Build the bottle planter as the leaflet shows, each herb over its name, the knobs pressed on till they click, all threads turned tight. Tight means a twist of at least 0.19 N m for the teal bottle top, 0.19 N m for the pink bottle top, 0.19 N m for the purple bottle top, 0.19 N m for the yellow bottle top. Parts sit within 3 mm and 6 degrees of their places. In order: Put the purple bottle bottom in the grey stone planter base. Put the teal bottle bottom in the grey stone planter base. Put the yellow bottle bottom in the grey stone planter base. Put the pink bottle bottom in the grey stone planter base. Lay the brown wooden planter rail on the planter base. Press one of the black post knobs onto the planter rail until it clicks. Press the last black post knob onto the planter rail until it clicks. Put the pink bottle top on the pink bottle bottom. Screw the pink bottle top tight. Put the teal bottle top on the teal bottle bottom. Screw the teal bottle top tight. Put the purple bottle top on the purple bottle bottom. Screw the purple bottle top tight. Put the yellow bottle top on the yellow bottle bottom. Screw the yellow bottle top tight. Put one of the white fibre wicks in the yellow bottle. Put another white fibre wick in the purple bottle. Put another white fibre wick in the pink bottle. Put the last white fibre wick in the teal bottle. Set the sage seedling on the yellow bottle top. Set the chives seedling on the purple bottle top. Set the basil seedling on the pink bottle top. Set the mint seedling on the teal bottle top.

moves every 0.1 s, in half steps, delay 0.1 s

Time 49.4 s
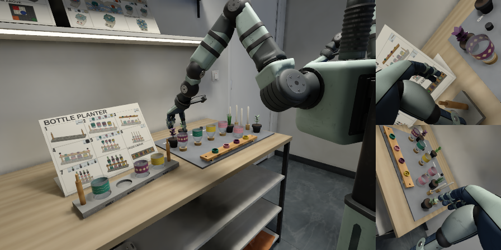C516 R654522496500600500409500540081t513490603i518589604m503590605r489590602e660447434 L489562454500600498572499431076t512505604i520416605m505417605r492466555e545457423

L593508559500518500500
L592512560502518501500
L592512560503518499500
L590514559501518498500
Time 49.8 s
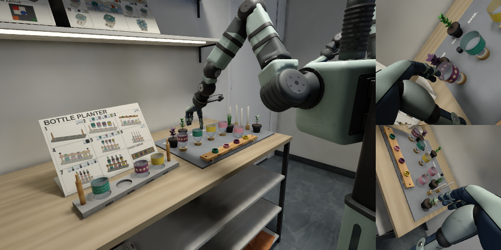C516 R654521496500600500409500540081t513490603i518589604m503590605r489590602e660447434 L509563467499600498562499421076t513505604i520416605m505417605r492466555e558458430

L586518559501516498500e550516527
L585518563501516498500e524510514
L585518563500518500500e500504507
L582518564500518500500e497510512
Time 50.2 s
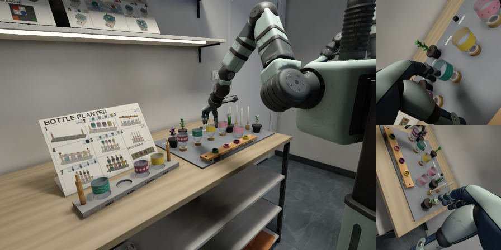C516 R654522496500600500409500540081t513490603i518589604m503590605r489590602e660447434 L530568483500600499550499413076t513505604i520416605m505417605r492466555e568460435

L583518566501518498500e498516521
L579518569501518498500e495522525
L580518571503518499500e497528529
L575518571502516501500e497532532
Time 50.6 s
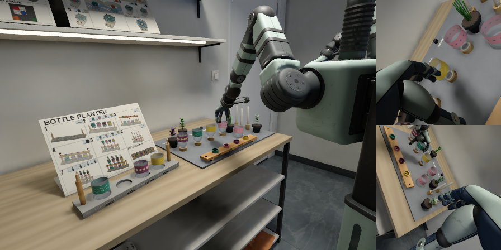C516 R654521496500600500409500540081t513490603i518589604m503590605r489590602e660447434 L546571496500600499539499408076t513505604i520416605m505417605r492466555e567463438

L574516572502518501500e501536534
L573514577501518498500e498542538
L568512581501518498500e497546539
L554510573500516500500e505546535
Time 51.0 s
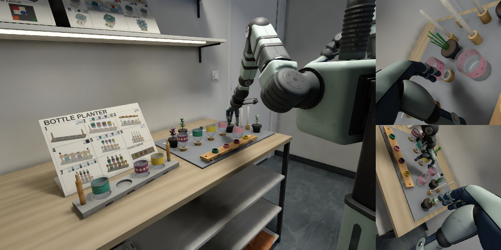C516 R654522496500600500409500540081t513490603i518589604m503590605r489590602e660447434 L563575512500600499527499404076t513505604i520416605m505417605r492466555e568470445

L540508561500512500500
L525502534503508499500
L508498510
L499498497
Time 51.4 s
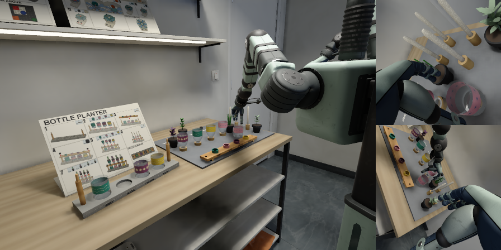C516 R654522497500600500409500540081t513490603i518589604m503590605r489590602e660447434 L572577525500600499518499402076t513505604i520416605m505417605r492466555e569478451

hold
hold
hold
L497500498
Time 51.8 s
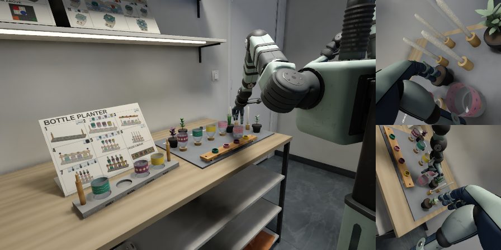C516 R654521496500600500409500540081t513490603i518589604m503590605r489590602e660447434 L572577525501600500517500402076t513505604i520416605m505417605r492466555e569478451

L495500497
hold
hold
hold
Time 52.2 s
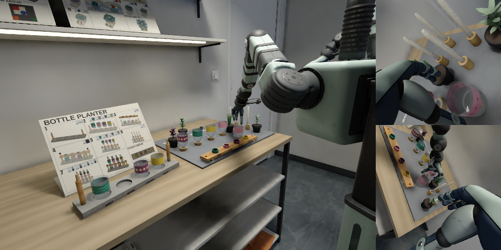C516 R654522496500600500409500540081t513490603i518589604m503590605r489590602e660447434 L572577525501600500517500402076t513505604i520416605m505417605r492466555e569478451

L501510498t500496500i500505500m500503500e490512508
L503524499t500494500i500506500m500505500e481522514
L501530498i500506500m500505500e484526516
L499530497t500495500i500506500m500505500
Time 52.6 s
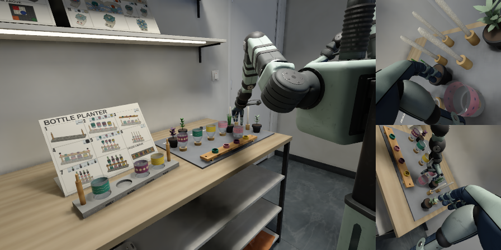C516 R654521496500600500409500540081t513490603i518589604m503590605r489590602e660447434 L572580525500600500517500402069t513501605i520421605m505419605r492466555e567480452

L501528496t500495500i500506500m500505500
L501524496t500495500i500506500m500505500
L499518497t500495500i500506500m500505500
L498510499t500495500i500506500m500505500
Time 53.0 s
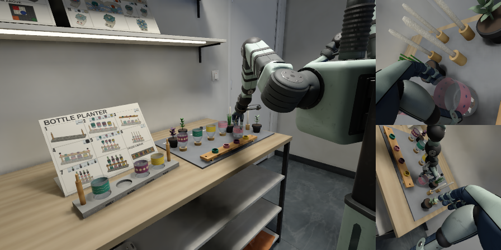C516 R654522496500600500409500540081t513490603i518589604m503590605r489590602e660447434 L572586525501600500517500402056t513495604i520428605m505426605r492466555e566484455

Lt500501500i500502500m500505500
Lt500501500i499500500m500505500
Lt500497500i499501500m500501500
L499500497500498500500t500490500i499504500m500502500r500500499
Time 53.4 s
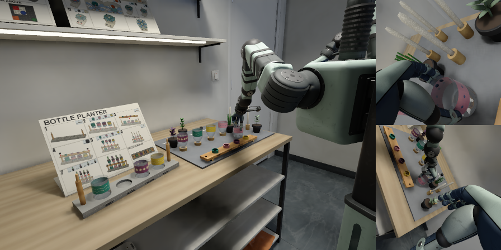C516 R654522496500600500409500540081t513490603i518589604m503590605r489590602e660447434 L572588525501600500517500402052t513495604i520431605m505431605r492466555e566486455

Lt501484499i500507500m500504499r500500497
Lt501483499i500507500m500506499
Li500509499m500507498
Li499509499r500500498
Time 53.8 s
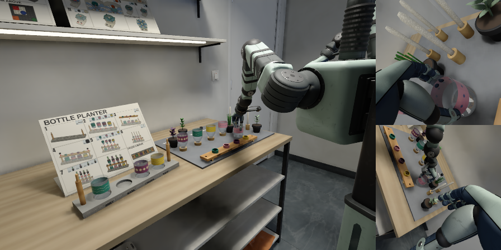C516 R654522496500600500409500540081t513490603i518589604m503590605r489590602e660447434 L572588525500600500518500402049t513492604i520431605m505431605r492466553e567486455

L499494497m500507499r500500498
L498462496500498500500r500500498
L493428493500494500500
L480408479500488500500r500500498
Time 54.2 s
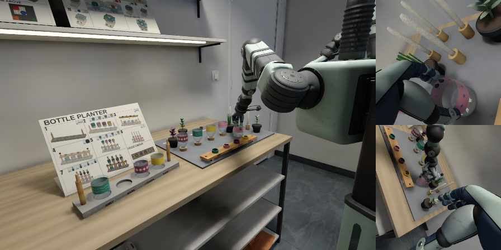C516 R654522497500600500409500540081t513490603i518589604m503590605r489590602e660447434 L572585525500600500519500402048t513492605i520432605m505431605r492466551e567483454

L467406463500486500500
L450418449500486500500
L438432438500486500500r500499498
L431448431498486499500
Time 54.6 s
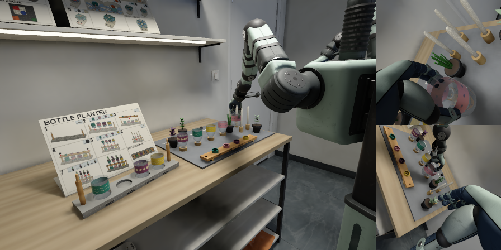C516 R654522496500600500409500540081t513490603i518589604m503590605r489590602e660447434 L565566519500600500528500404048t513492605i520432605m505432605r492466549e564468443

L426458428498484499500
L425466425500484500500
L425470422500486500500r500499500
L424474419500486500500
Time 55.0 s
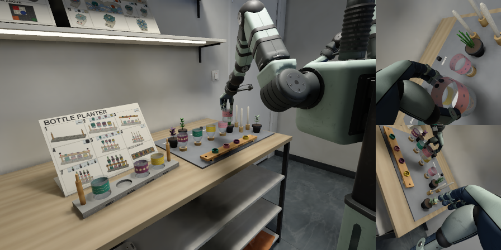C516 R654522496500600500409500540081t513490603i518589604m503590605r489590602e660447434 L550556504501600500539500408048t513492605i520432605m505432605r492465547e556458430

L426480420500484500500
L425484422499484502500
L423484421499486502500
L423486421498486499500
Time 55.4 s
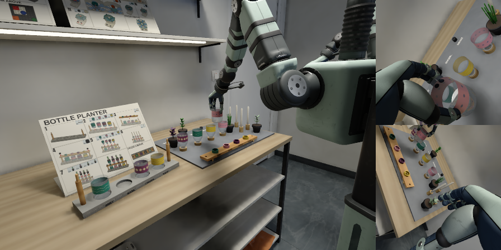C516 R654521496500600500409500540081t513490603i518589604m503590605r489590602e660447434 L533552487500600500549500413048t513492605i520432605m505432605r492464547e548452415

L427488423498486499500
L435494432500488500500e498492460
L443494442500488500500e547482496
L446492444499488502500e559484513
